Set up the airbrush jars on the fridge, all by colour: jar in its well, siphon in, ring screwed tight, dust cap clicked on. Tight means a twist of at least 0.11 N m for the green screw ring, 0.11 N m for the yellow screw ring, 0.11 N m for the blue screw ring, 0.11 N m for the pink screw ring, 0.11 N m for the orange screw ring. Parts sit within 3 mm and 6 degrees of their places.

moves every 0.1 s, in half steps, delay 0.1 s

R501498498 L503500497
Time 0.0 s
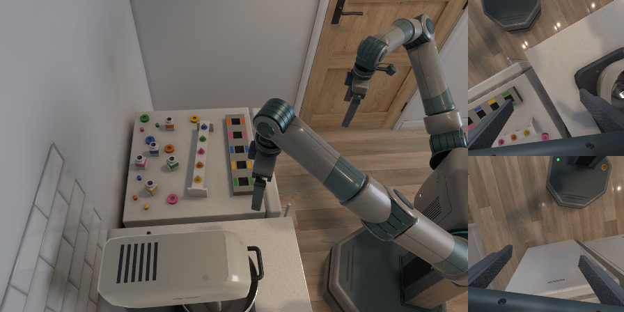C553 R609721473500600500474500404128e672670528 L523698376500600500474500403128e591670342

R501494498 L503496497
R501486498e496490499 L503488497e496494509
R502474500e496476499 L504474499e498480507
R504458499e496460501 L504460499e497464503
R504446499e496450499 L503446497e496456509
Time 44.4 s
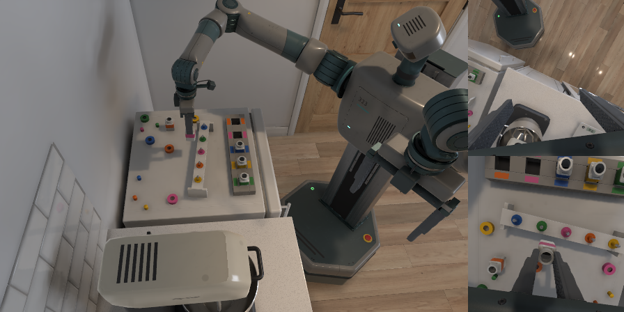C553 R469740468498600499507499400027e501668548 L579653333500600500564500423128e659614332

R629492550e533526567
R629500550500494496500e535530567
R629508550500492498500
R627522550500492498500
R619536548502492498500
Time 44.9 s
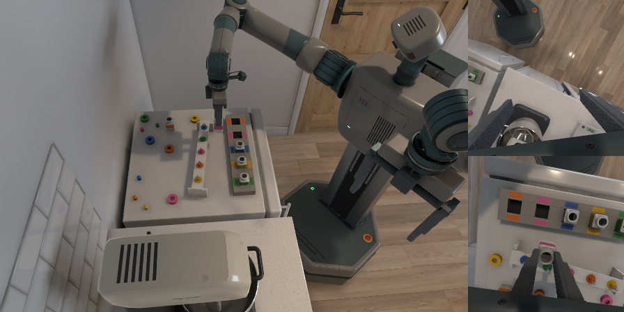C553 R498741479499600499513499401027e509675563 L579653333500600500564500423128e659614332

R599550538502494498500
R576560527502494498500
R548554517
R526542508
R512524504
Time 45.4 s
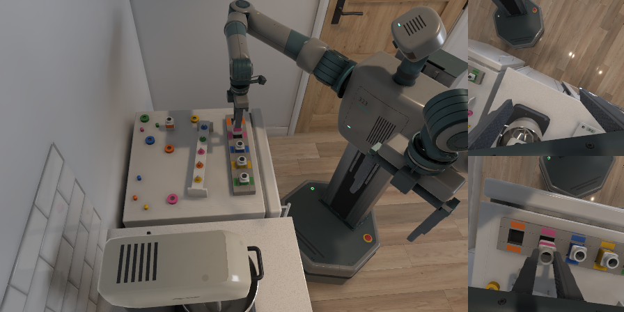C553 R510752484500600500516500401027e512682568 L578653333500600500564500423128e659614332

hold
hold
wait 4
R500496500
hold
hold
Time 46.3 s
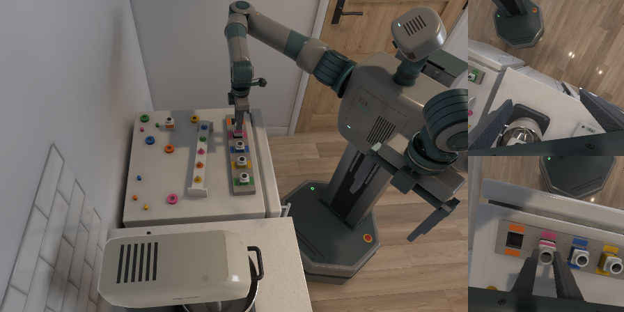C553 R510753484500600500516500401027e512683569 L579653333500600500564500423128e659614332

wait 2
R502502500
R502504500
R502508500
R502510500
R502512500
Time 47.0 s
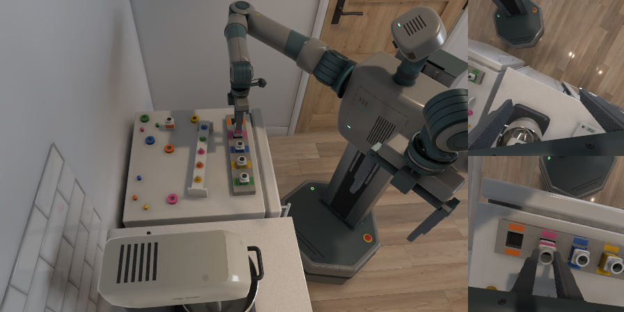C553 R510754484500600500516500401027e512683569 L579653333500600500564500423128e659614332

R502512500
R504512500
R504512500
R504512500
R502512500
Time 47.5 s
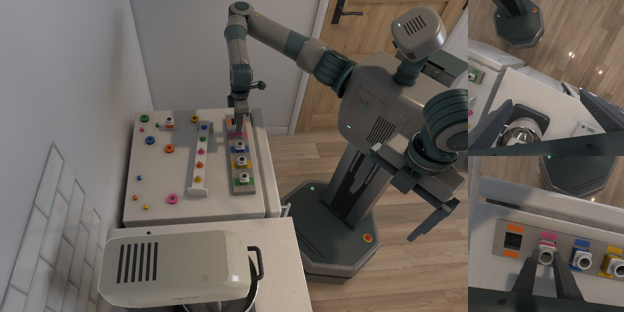C553 R510757484500600500516500401027e512684569 L579653333500600500564500423128e659614332

R502512500
R502512500
R502512500
R502508500
hold
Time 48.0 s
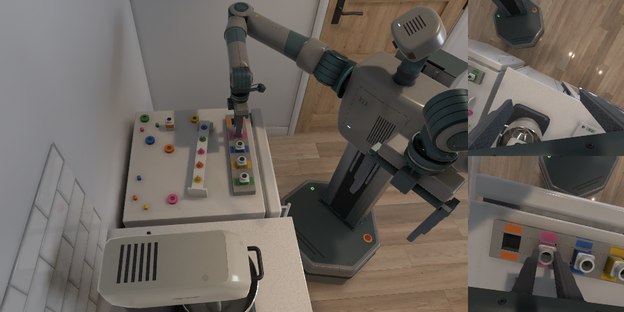C553 R510760484500600500516500401027e512685568 L579653333500600500564500423128e659614332

hold
R502500500500500500514
hold
hold
R504498500
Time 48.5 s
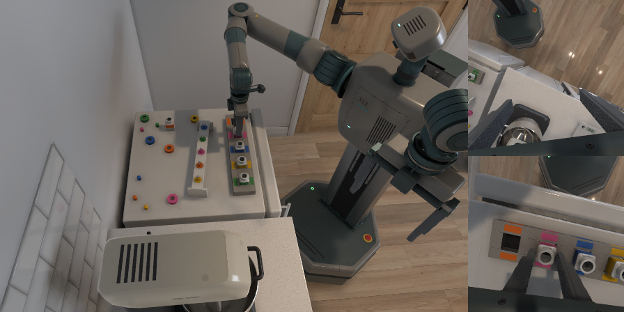C553 R510761484500600500516500401041e512685568 L578653333500600500564500423128e659614332

R504496500
R504484500
R500470500
R484456504
R462450507
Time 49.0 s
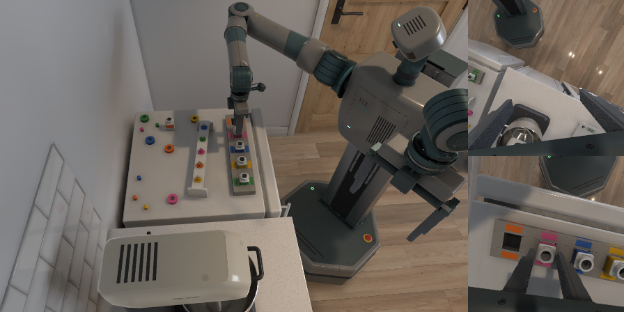C553 R510757484500600500516500401041e512684569 L579653333500600500564500423128e659614332

R426452515
R398462520500502500504
R378474524500504500500
R370482526
R366490526500504502500
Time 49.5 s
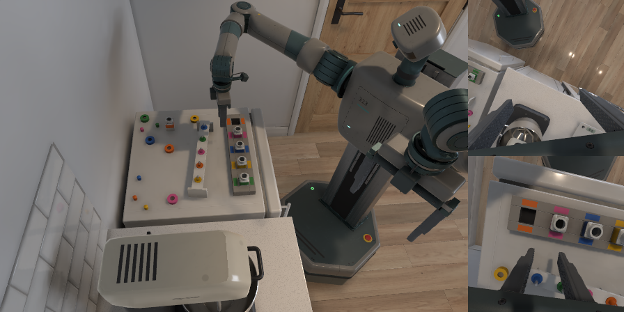C553 R486750489501600499515499401045e513684570 L578653333500600500564500423128e659614332

R363494528
R363500528500504502500
R363502528e473474462
R366508526502504504500
R368512526502504504500
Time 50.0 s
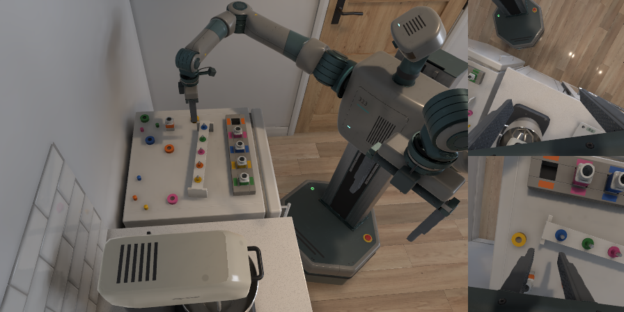C553 R459750494502600499512499401045e509681564 L578653333500600500564500423128e659614332

R378518524502504504500
R394526522502504504500
R424528515
R454526509
R478518504
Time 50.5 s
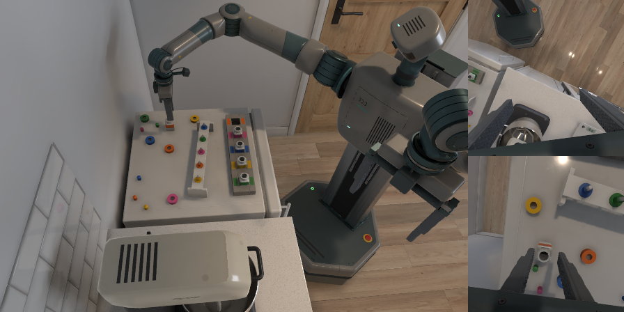C553 R438756498501600500510500400045e502679554 L578653333500600500564500423128e659614332

hold
hold
hold
hold
R504512500
R504524500
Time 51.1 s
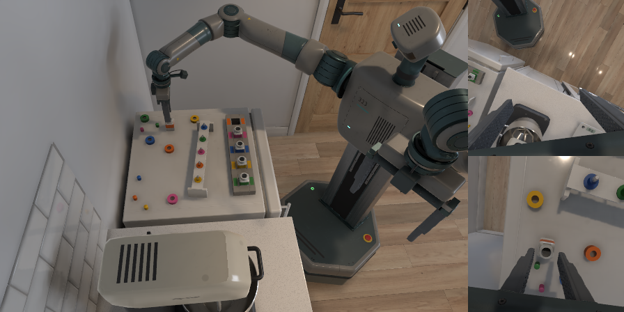C553 R437757498500600500510500401045e502679554 L579653333500600500564500423128e659614332

R506534500
R504530498
R504520500
hold
hold
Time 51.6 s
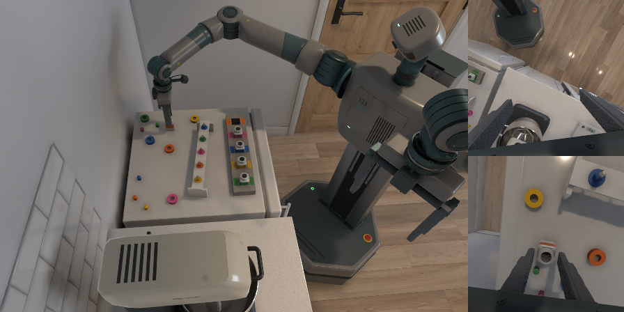C553 R438763498500600500510500400045e502681553 L578653333500600500564500423128e659614332

R502498498498500500472
R502496498
hold
hold
hold
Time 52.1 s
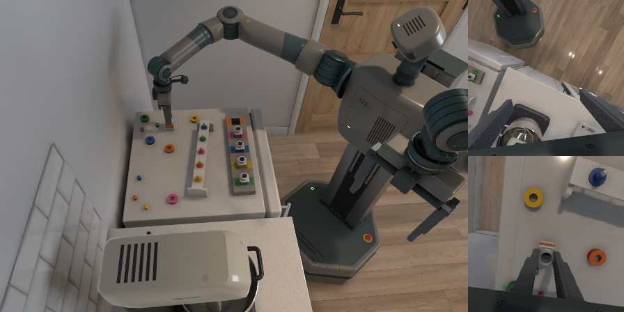C553 R438763498500600499510499400027e502681554 L578653333500600500564500423128e659614332

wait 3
R504496500
hold
hold
R504482500
R508466500
R528440500
R554424503
R586422505
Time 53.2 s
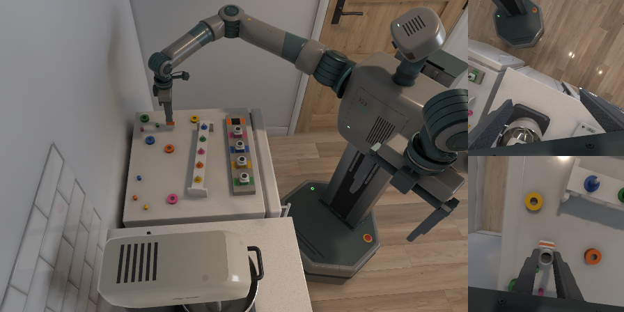C553 R441755498500600499510499400027e504680557 L578653333500600500564500423128e659614332

R610434510
R626452510
R632466510
R636476510
R638484510
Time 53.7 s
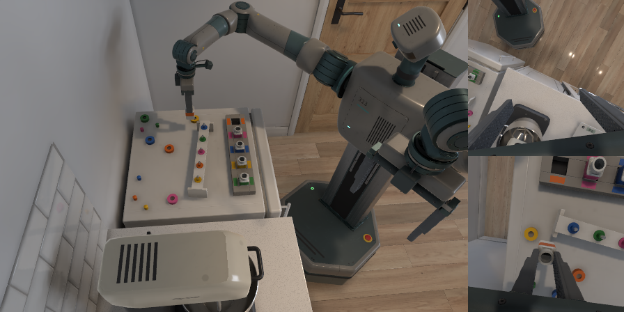C553 R466745500499600499510499400027e514685571 L579653333500600500564500423128e659614332

R640492510
R642500512502498496500
R640510512
R636518510e541538535
R622528508e537540531
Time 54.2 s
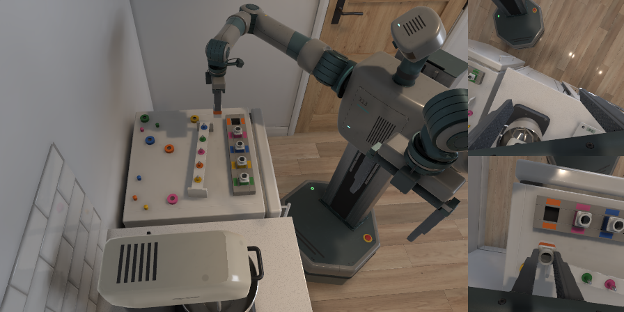C553 R494746502499600500511500401027e524693581 L579653333500600500564500423128e659614332

R604534508
R572534505
R544530503
R520518500
hold
